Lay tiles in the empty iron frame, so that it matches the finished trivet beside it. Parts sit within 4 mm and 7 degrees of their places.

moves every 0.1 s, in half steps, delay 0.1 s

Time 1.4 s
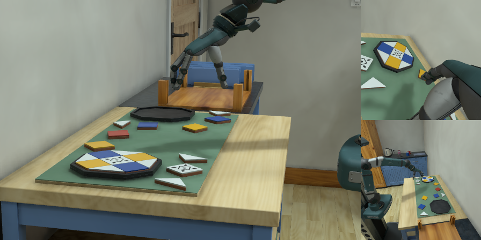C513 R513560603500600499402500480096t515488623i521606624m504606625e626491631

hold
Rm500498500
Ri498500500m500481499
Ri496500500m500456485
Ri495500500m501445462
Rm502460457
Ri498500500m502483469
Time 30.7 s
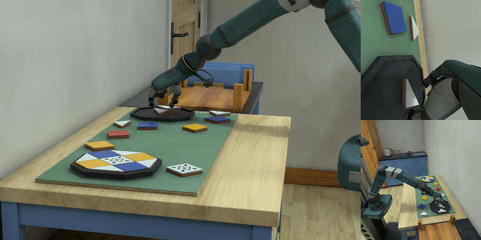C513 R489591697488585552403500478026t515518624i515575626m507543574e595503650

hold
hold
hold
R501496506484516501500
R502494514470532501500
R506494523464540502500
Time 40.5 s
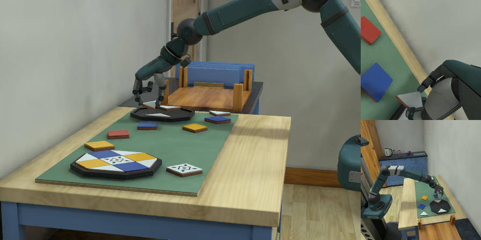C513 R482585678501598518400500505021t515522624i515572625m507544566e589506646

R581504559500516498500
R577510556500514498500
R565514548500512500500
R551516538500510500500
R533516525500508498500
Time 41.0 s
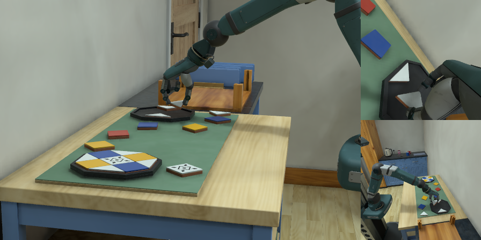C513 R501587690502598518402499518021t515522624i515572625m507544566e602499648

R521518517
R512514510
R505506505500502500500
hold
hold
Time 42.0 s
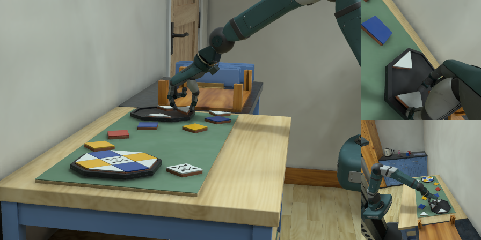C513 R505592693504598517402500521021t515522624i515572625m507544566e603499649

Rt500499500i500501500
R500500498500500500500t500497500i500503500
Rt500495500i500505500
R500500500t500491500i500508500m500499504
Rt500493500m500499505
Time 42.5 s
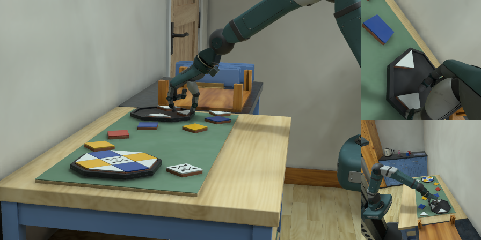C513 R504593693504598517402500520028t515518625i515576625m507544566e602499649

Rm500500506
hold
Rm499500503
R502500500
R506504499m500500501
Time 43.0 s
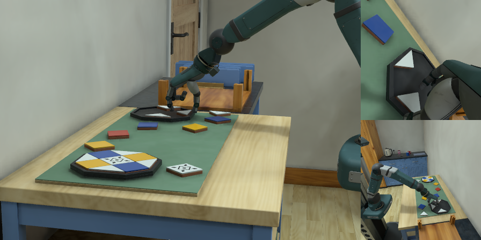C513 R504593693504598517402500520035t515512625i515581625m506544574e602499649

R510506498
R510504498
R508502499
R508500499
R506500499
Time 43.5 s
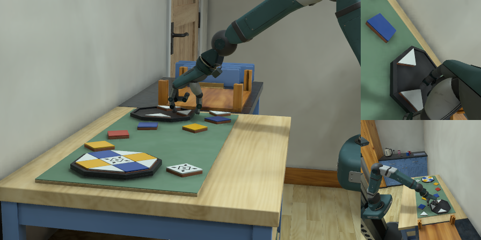C513 R507594693504598517402500521036t515512625i515582625m506544574e603499648

R500498500
R494498501
R494498501
hold
hold
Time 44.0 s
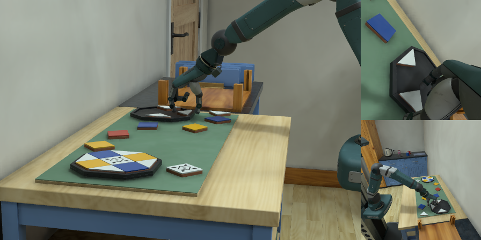C513 R506594693504598517402500521036t515512625i515582625m506544574e603499648

hold
R500486500
R504474501498502500500t500501500i500499500
R522470510492514503500
R543474523487528506500
R565484534485534507500
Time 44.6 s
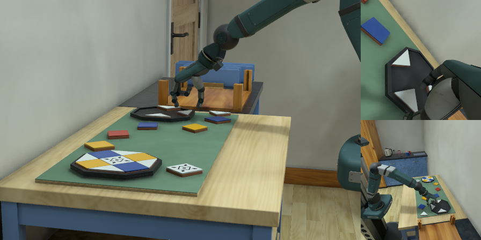C513 R509589694503599514404500527035t515512625i515581625m506544574e606498648

R578492539487536506500
R580500541487536506500
R576504540489534506500
R565510534490528504500
R551512526490524504500
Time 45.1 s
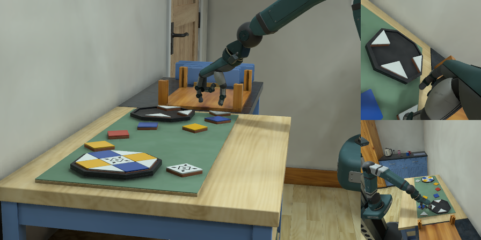C513 R527588702499600502417499555035t515512625i515581625m506544574e617494645

R534514521492520503500
R523514516492518503500
R514510508
R507504503498504500500
hold
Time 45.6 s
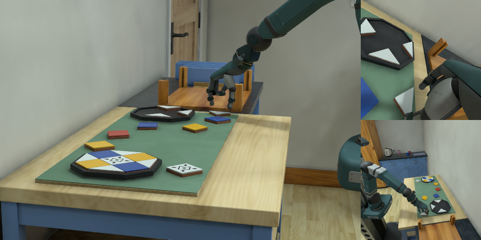C513 R534591705496600496425500566035t515512625i515581625m506544574e620493645

R500500502
hold
hold
R500510502
R502520502
R502526502
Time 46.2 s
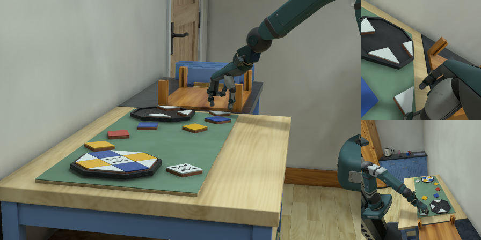C513 R534593706496600496425500567035t515512625i515581625m506544574e619493646

R502524500502498500500
R498516500505490495500
R494506499511480492500
R490500500514472489500
R490500500516472489500
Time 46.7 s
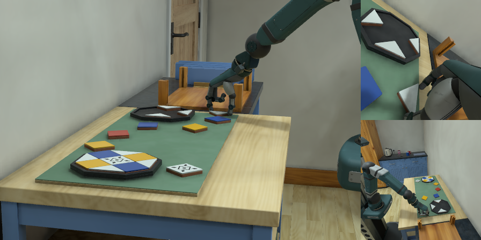C513 R534597706500600501419500559035t515512625i515581625m506544574e617494647

R489500498516472489500
R489500498517472491500
R489500496517472493500
R489500496519472493500
R491500495519472493500
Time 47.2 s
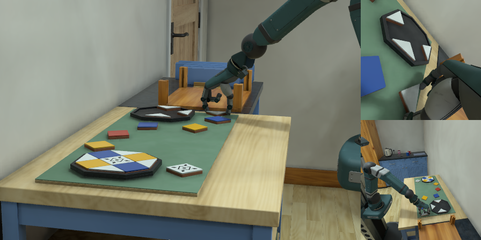C513 R531597706507598517407500537035t515512625i515581625m506544574e615495648

R493502495519474495500
R493502493520474497500
R491500493520474497500
R493500493522474496500
R495502493522476498500
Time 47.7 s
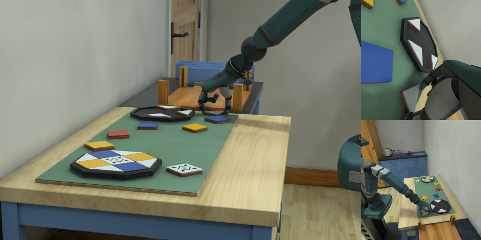C513 R529597706505593536401500514035t515512625i515581625m506544574e615494647

R495502493522476498500
R495502493522476498500
R495502493524476500500
R497502492523480502500
R499502496509492503500
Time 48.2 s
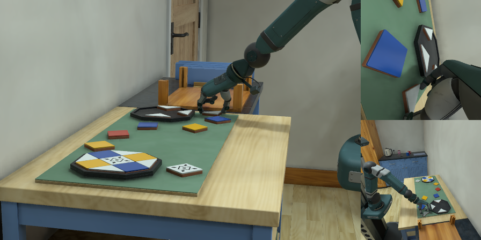C513 R528597705496584555400500493035t515512625i515581625m506544574e616494646

R500502502494506499500
R501500506484514499500
R503498506484514499500
R503498504490510500500
hold
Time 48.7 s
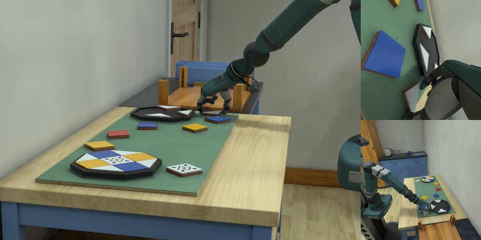C513 R528597705499587549400500499035t515512625i515581625m506544574e615494646

R500500500
hold
R500496500
R500482500
R500470500498504502500i500499500
R500472500485520509500t501505500i501495500m500500499
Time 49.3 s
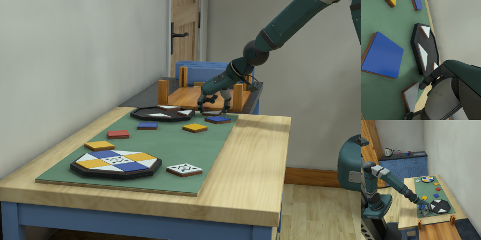C513 R528596705500587548400500499035t515512625i515581625m506544574e616494646

R500484502470536517500t501500500i500499500m499500500
R501492504463546521500t501500500
R504496501461550523500t500499500i500502500m500500501
R506496501461550523500
R506496499461550523500
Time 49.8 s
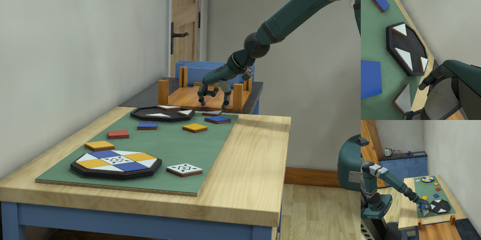C513 R528592704498597526405490531033t516514625i515579625m506544574e618493645

R506498499461548523500
R508498499463548523500
R508498499464550525500
R508500499464550525500
R506502501464550525500
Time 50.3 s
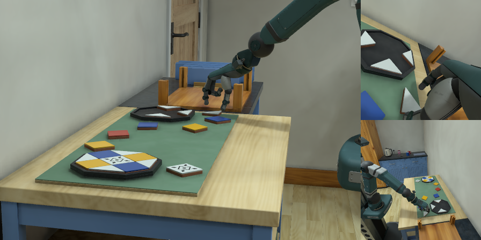C513 R529591703482598497431490571033t515514625i515580625m506544575e620493644

R506504501465546522500
R504502501478530514500
hold
hold
R500500502500500500500
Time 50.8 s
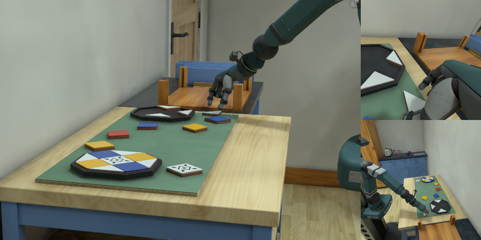C513 R530591702464592483457500590033t515514625i515580625m506544575e621493644

hold
R500502500
R500510500
R500520500
R500526500
R500526500
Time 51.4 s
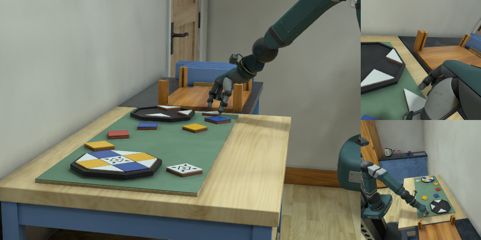C513 R530594702464592483457500590033t515514625i515580625m506544575e620493645

R500516500
hold
hold
Rt500506500i500494500
Rt500512500i500488500
Rt500505500i500494500
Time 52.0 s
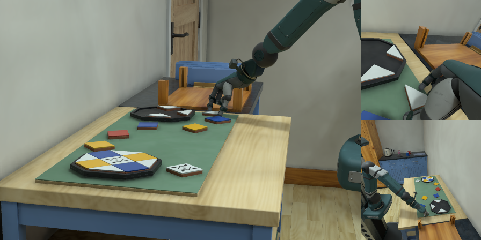C513 R530597702464592483457500590031t515515625i515579625m506544575e618494646

Rt500504499i500497499m500500498
R500500500502498498500t500503499i500498499m500500497
R498500500505488491500t500505499i500496499m500500497
R496498501509478482500i500496500m500500497
R496498501513474480500t500503500m500500497
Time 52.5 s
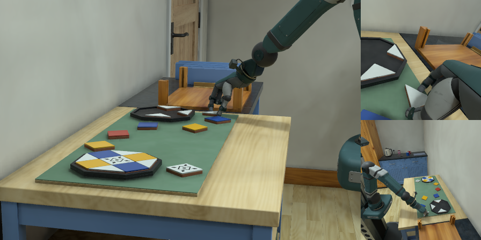C513 R530597702467593483454500589022t515522624i515572625m506544572e618494646

R496498499513472480500m500500497
R495500497515470481500
R495500497515470481500
R497500496515470483500
R495498497516470485500
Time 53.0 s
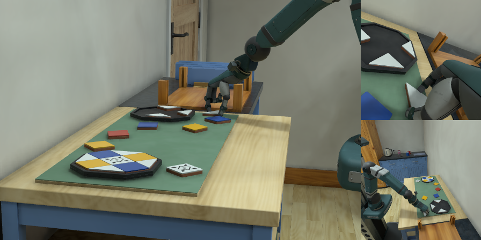C513 R529597702487599489433500575022t515521625i515572625m506544568e616494647

R495500497516470485500
R497500496516470487500
R497500496518468489500
R497500496518468489500
R497500496518470489500
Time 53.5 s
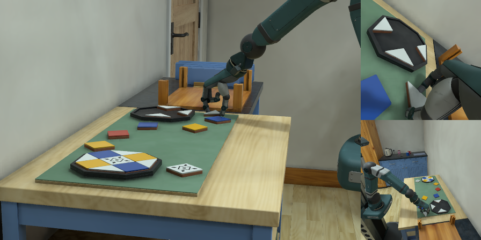C513 R529597702501600502416500554022t515521625i515572625m506544568e615494647

R499500494519470491500
R499500494521470492500
R499500496519474495500
R500500500504494499500
R500500502490512502500
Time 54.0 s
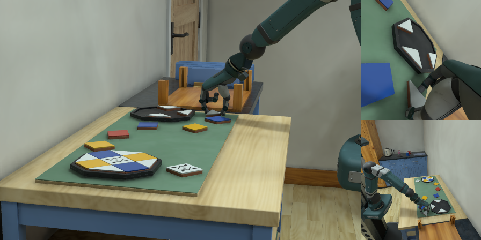C513 R529597702506598521405499530022t515521625i515572625m506544568e615494646

R500500502488516502500
hold
hold
Rt500505499
R500498500i501496499m500500499
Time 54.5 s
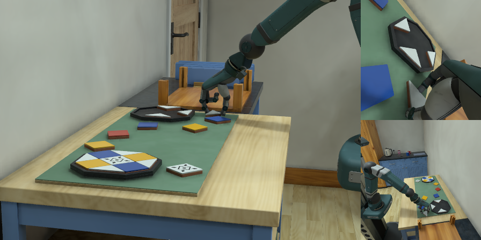C513 R529597702506599515407500536022t515521625i515572625m506544568e615494647

R500492500t500506499i501495499
R500482500i501494499m500500499
R500466500m500500499
R496456501
R475454498500498500500
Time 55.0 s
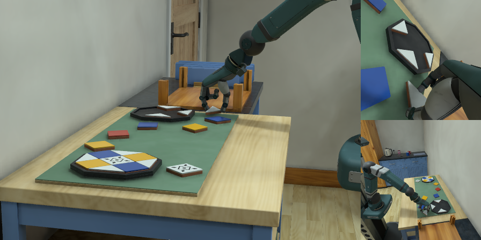C513 R529593702506599515407500536021t515522624i515572625m506544567e617494646

R451460498500494500500
R424474497500492500500
R406484496500490500500
R395492494500490500500
R393496492500490502500
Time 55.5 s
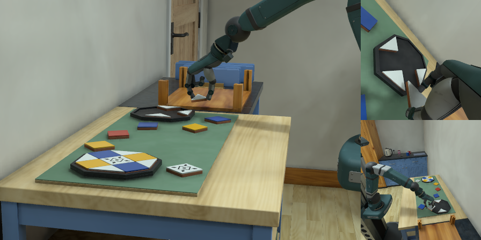C513 R515584701505599515405500531021t515522624i515572625m506544567e611496648

R395500492500490502500
R395504494500492502500
R397510493500492502500
R404514494500494502500
R420518493500494502500
